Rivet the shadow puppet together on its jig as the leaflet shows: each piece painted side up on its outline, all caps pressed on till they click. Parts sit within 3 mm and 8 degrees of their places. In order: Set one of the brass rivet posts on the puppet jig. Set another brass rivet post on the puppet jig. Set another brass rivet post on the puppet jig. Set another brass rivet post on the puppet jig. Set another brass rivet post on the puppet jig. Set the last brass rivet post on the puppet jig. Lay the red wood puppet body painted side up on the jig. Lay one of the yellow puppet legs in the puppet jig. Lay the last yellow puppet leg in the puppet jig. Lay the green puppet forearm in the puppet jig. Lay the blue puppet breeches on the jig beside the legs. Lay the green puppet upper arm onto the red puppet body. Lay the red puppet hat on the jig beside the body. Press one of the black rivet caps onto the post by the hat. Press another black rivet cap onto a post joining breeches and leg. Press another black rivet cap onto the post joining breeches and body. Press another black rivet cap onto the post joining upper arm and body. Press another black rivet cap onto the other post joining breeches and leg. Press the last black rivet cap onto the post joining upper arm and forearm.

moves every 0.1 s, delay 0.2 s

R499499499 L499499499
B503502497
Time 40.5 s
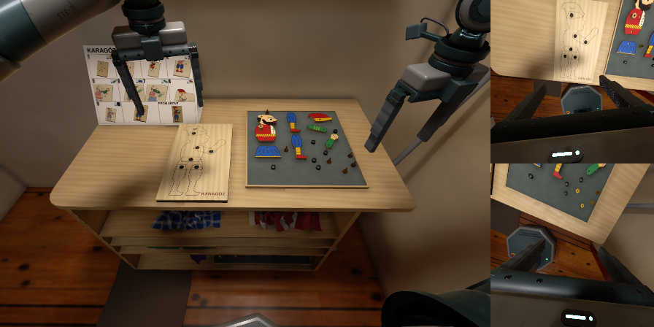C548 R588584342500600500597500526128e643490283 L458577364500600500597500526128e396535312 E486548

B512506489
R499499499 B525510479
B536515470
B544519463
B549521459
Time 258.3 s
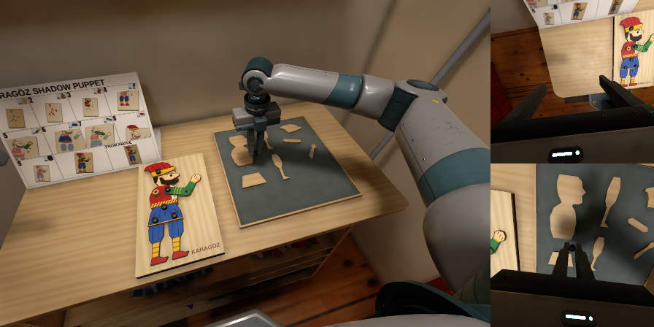C549 R503632373500600500596500528015e585569352 L372577313500600500596500528128e341535238 E484549

R439499463e444505507
R439499463e442505505
R439499463
R440500463
R443504465
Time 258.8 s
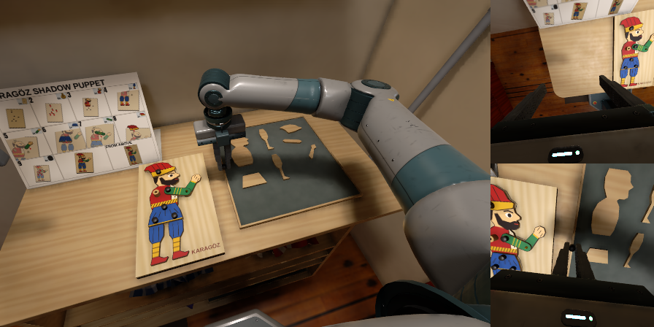C549 R481632360501600500596500528015e563570355 L372577313500600500596500528128e342535238 E484549

R448509468
R460511475
R472511482
R484508489
hold
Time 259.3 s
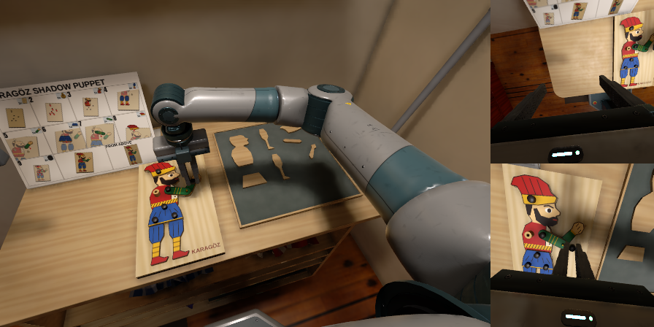C549 R461635348501600500596499528015e545573353 L372577313500600500596500528128e342535239 E484549

hold
hold
hold
hold
R502501500
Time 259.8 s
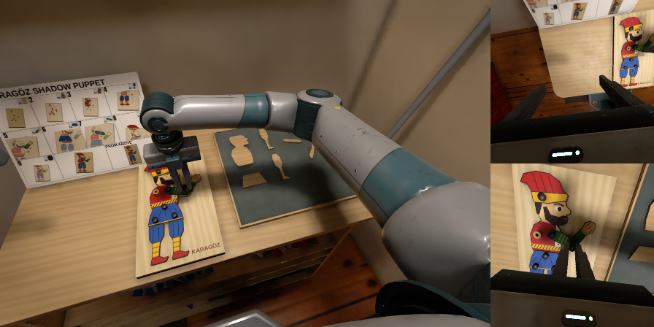C549 R458636346500600500596500528015e542574352 L372577314500600500596500528128e342535239 E484549

R502504500
R502505500
R502505499
R501505499
R501505499
R501506500
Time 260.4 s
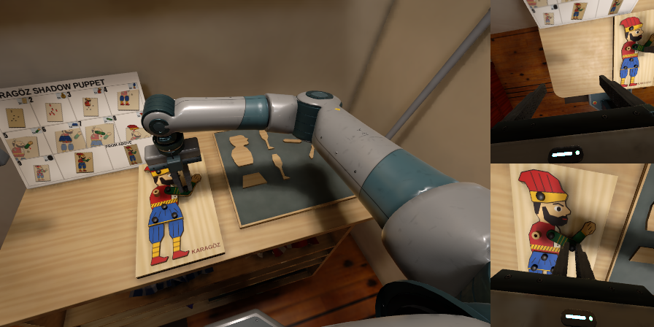C549 R458638346500600500596500528015e543575352 L372577313500600500596500528128e342535239 E484549

R501506500
R501506500
R501504499
R501502499
R501500499
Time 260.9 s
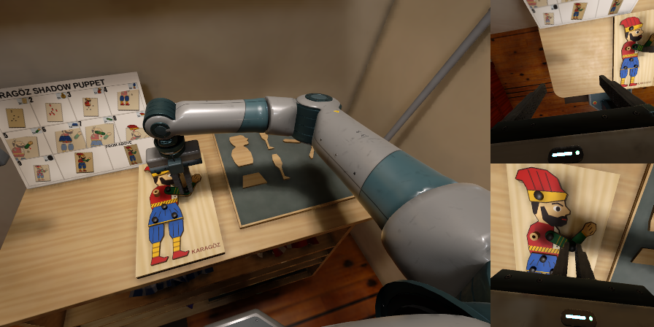C549 R458640346500600500596500528015e543577352 L372577314500600500596500528128e342535239 E484549

hold
hold
R501499500
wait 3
R501499499500500500514
R501499499500500500511
hold
hold
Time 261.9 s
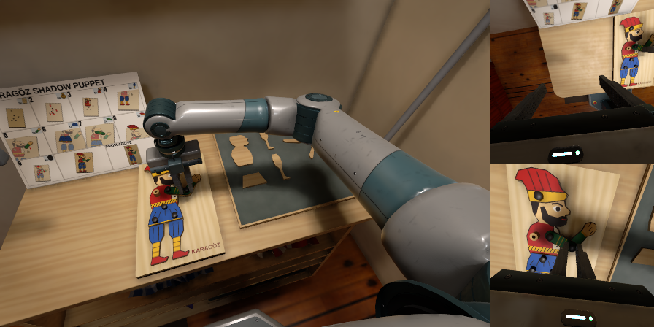C549 R458640346500600500596500528027e543576352 L372577314500600500596500528128e342535239 E484549

R501497499
R501492499
R501482499
R503468500
R507454502
R516444506
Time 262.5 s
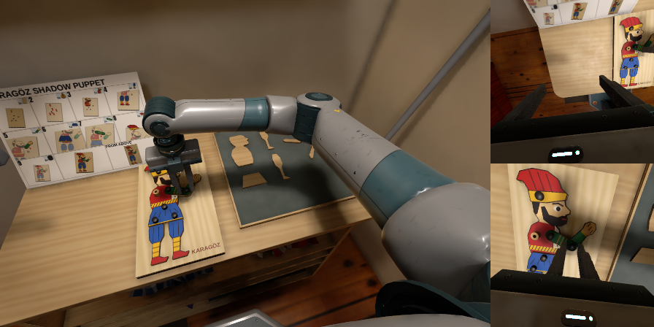C549 R458637346500600500596500528026e543574352 L372577313500600500596500528128e342535238 E484549

R527442512e522467509
R541448518e537458510
R552458524e551457509
R560468527500500500500
R563477528
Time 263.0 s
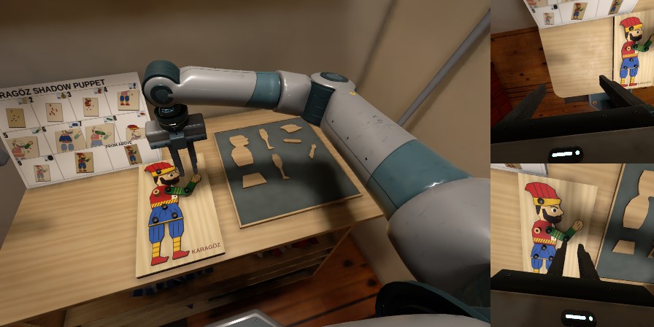C549 R467618350500600500596500528026e553561356 L372577314500600500596500528128e342535238 E484549

R560483527
R553488523
R541492518
R528495512
hold
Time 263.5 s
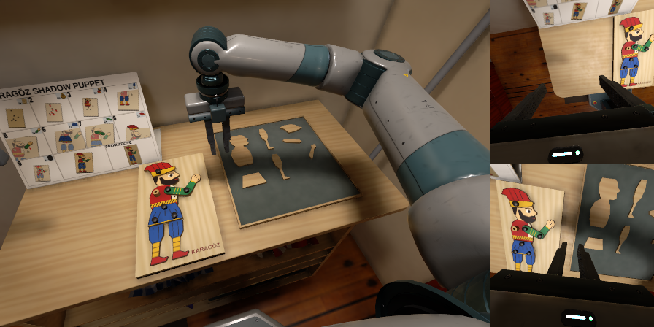C549 R489610361500600500596500528026e574555356 L372577313500600500596500528128e341535238 E484549

R507498502
hold
hold
hold
hold
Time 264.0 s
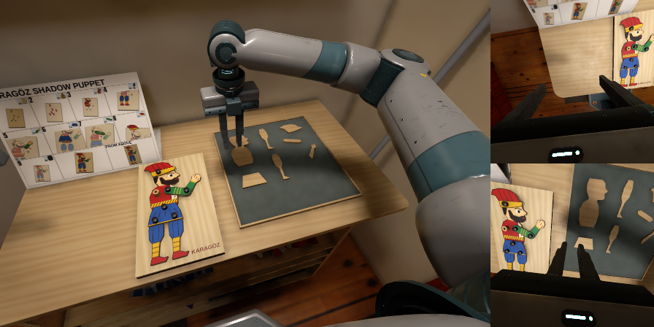C549 R494609363500600500596500528026e577554355 L372577313500600500596500528128e342535238 E484549

hold
R502499499
hold
hold
hold
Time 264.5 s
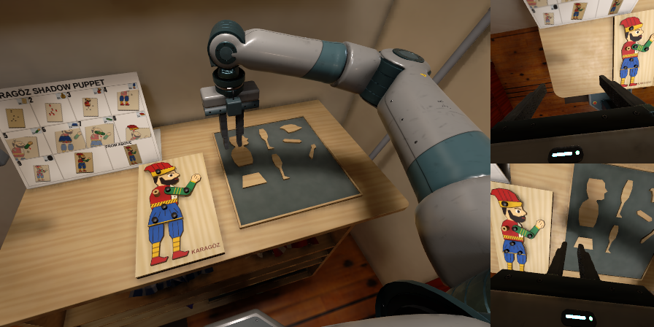C549 R494609363500600500596500528026e578554355 L372577313500600500596500528128e342535238 E484549

hold
hold
hold
hold
hold
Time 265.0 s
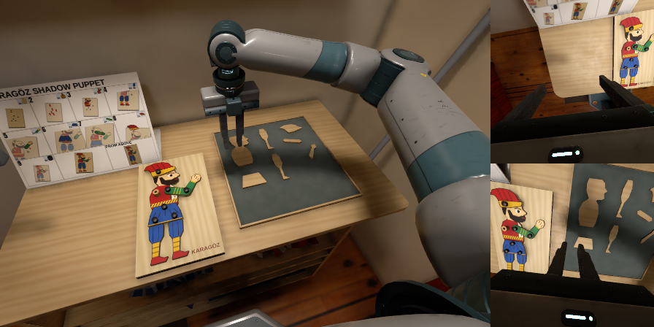C549 R494609363500600500596500528026e578554355 L372577313500600500596500528128e342535238 E484549

done
